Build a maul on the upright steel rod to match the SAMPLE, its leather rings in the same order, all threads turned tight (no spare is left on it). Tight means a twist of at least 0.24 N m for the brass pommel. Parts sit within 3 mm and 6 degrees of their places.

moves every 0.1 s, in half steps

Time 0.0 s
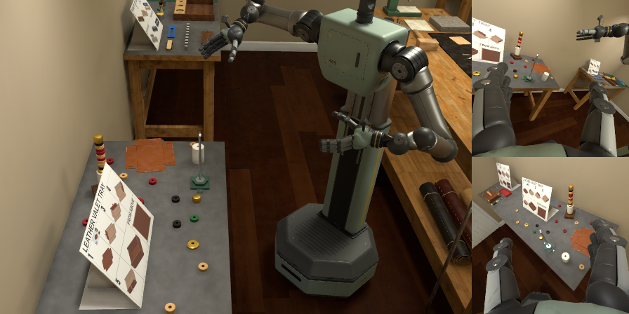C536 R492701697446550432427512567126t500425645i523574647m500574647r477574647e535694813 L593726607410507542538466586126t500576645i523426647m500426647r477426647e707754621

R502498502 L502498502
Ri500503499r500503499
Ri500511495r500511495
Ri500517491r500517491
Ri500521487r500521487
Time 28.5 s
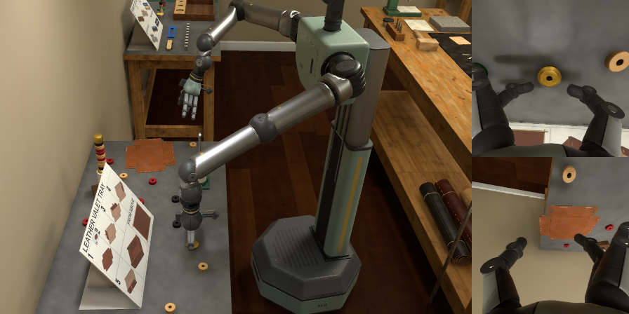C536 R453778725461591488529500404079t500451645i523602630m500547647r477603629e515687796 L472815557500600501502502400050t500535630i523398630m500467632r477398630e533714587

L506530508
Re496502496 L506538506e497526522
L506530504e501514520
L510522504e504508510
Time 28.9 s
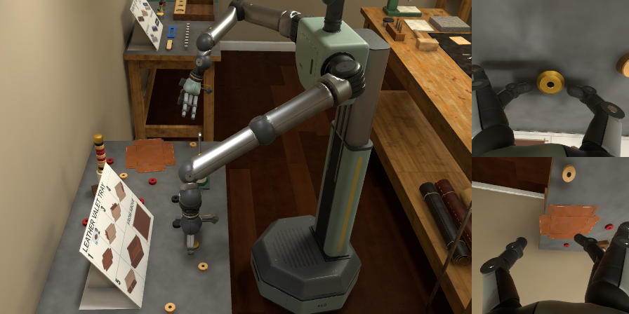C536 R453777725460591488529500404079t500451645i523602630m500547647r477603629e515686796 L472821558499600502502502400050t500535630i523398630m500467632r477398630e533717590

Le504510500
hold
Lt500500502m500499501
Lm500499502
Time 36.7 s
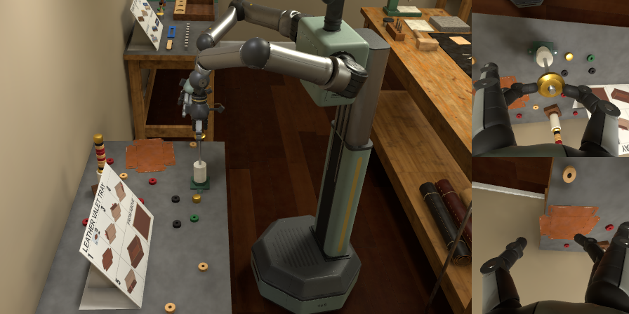C536 R453778726461591488529499404079t500451645i523602630m500547647r477603629e515687796 L475763647497599487502487401036t500528629i523413641m500474631r477422645e525658609

L508498498499500532500
L506496498499502534500
L506498498499502532500
L506498498499500532500
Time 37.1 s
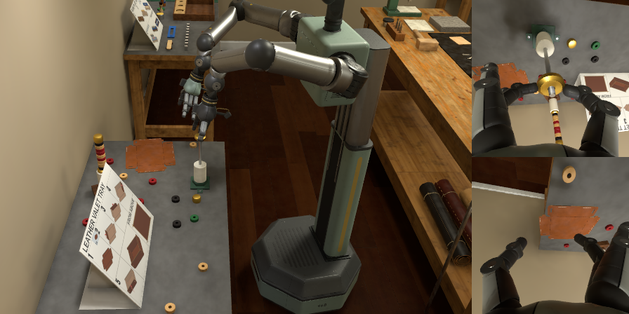C536 R454777725461591488529500404079t500451645i523602630m500547647r477603629e515687796 L476763647473595487505488401036t500528629i523413641m500474631r477422645e528656602

L504498500499500534500
L504500500499500534500e502496498
L506500498499500532500
L506500500499502528500
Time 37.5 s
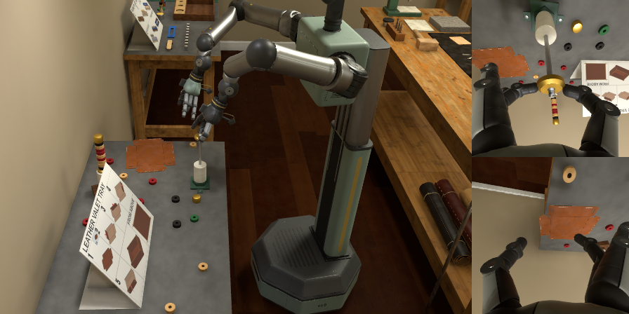C536 R453778726461591488529499404079t500451645i523602630m500547647r477603629e515687796 L476763647450586487508489401036t500528629i523413641m500474631r477422645e528655601

L504498500500500508500
L504500498502500490500
L502508498502500490500
L502522498
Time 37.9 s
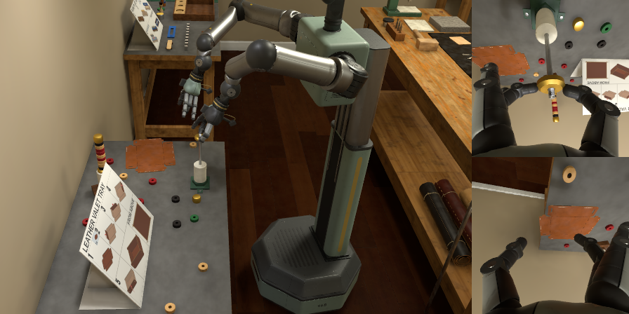C536 R453778726461591488529500404079t500451645i523602630m500547647r477603629e515687796 L476764647450586487508490401036t500528629i523413641m500474631r477422645e528656601

L504544498
L504566498e481544515
L504576500e478562513
L504578500e482580497
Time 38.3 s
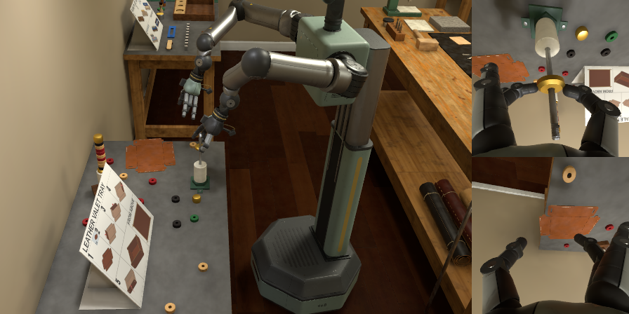C536 R453778726461591488529500404079t500451645i523602630m500547647r477603629e515686796 L476777647451586487508490401036t500528629i523413641m500474631r477422645e525665603

L504578498e488586488
L504574496e493586484
L504550498e498560490
L506526500
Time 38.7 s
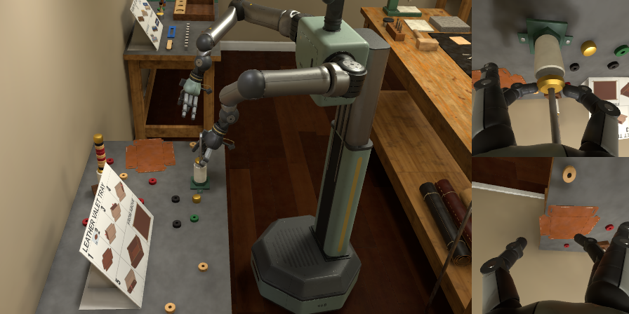C536 R453778725461591488529500404079t500451645i523602630m500547647r477603629e515687796 L476793647451586487508490401036t500528629i523413641m500474631r477422645e523682600

L504508500
hold
hold
hold
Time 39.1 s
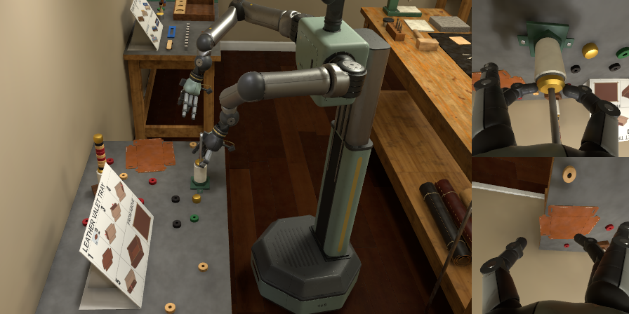C536 R453778726461591488529499404079t500451645i523602630m500547647r477603629e515687796 L476794647450586487508490401036t500528629i523413641m500474631r477422645e523683601

Lt500492496m500512496
L504498500500498500500t500497499m500504499
Lt500501500m500500501
L502498500500496500500m500499500
